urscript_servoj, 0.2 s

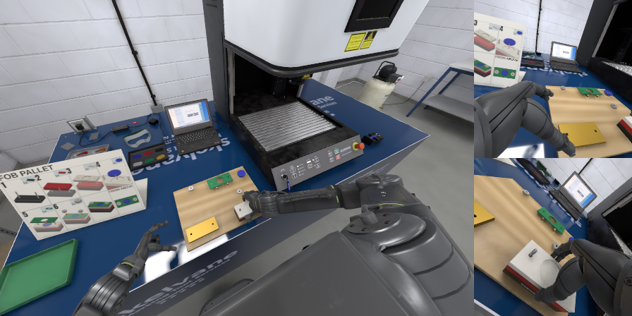R joints 24 61 -72 119 3 -57 80, 389 -228 60, 0 0 -100, 100 0 0, 62, tips 13 3 105, 20 77 105, 5 77 105, -9 35 47, -18 35 43. L joints -9 47 -34 120 16 -22 82, 390 102 127, 11 -78 -61, -99 -14 0, 81, tips 13 11 103, 20 -89 104, 5 -89 105, -9 -34 56, -18 -32 50. Torso joints 914. Base. Head -26 47. Camera 124 -35 723, 61 -30 -73, -44 -90 0
servoj([0.4172, 1.0620, -1.2645, 2.0708, 0.0472, -0.9960, 1.4009]) # right
rq_move(59) # right
set_thumb([0.013, 0.003, 0.105]) # right
set_index([0.020, 0.077, 0.105]) # right
set_middle([0.005, 0.077, 0.105]) # right
set_ring([-0.009, 0.035, 0.047]) # right
set_little([-0.018, 0.035, 0.043]) # right
servoj([-0.1630, 0.8165, -0.5973, 2.0859, 0.2774, -0.3900, 1.4245]) # left
rq_move(0) # left
set_thumb([0.013, 0.011, 0.103]) # left
set_index([0.020, -0.089, 0.104]) # left
set_middle([0.005, -0.089, 0.105]) # left
set_ring([-0.009, -0.034, 0.056]) # left
set_little([-0.018, -0.032, 0.050]) # left
set_torso([0.914])
set_base([0.000, 0.000, 0.0000])
set_head([-0.4535, 0.8210])

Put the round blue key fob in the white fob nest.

rq_move(36) # right
set_thumb([0.013, -0.002, 0.105]) # right
set_index([0.020, 0.081, 0.105]) # right
set_middle([0.005, 0.081, 0.105]) # right
set_ring([-0.009, 0.032, 0.051]) # right
set_little([-0.018, 0.034, 0.046]) # right
set_thumb([0.013, 0.010, 0.103]) # left
set_little([-0.017, -0.032, 0.051]) # left
